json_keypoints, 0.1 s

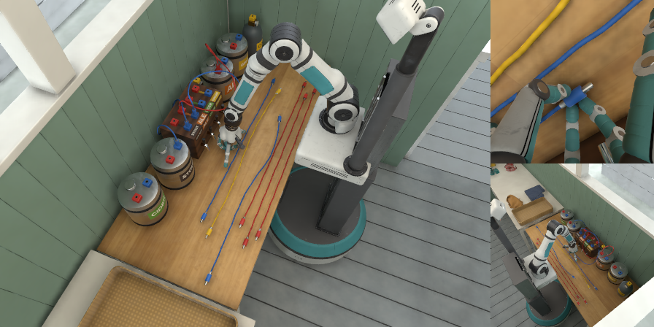R 496 140 17, 12 10 -99, 99 0 12, 18, tips 0 -17 146, 113 -37 129, 10 14 147, -10 14 148, -111 -36 131. Base. Camera 66 958 1395, 20 -47 -86, -92 -38 0
{"arm": {"points": [481.7, 127.4, 135.5, 477.1, 139.6, 14.7, 515.1, 139.5, 19.3], "thumb": [0.0, -17.0, 146.5], "index": [113.1, -36.8, 128.9], "middle": [10.3, 14.0, 147.4], "ring": [-10.0, 13.9, 147.8], "little": [-111.2, -36.2, 130.8]}, "base": [0.0, 0.0, 0.000]}

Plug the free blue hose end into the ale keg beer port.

{"arm": {"points": [481.8, 127.5, 133.6, 485.4, 139.7, 13.8, 507.7, 139.6, 16.5], "thumb": [0.0, -17.5, 147.0], "index": [113.1, -36.8, 129.0], "middle": [9.3, 12.0, 146.4], "ring": [-8.7, 11.4, 147.2], "little": [-112.9, -36.7, 129.6]}, "base": [0.1, -0.2, 0.000]}
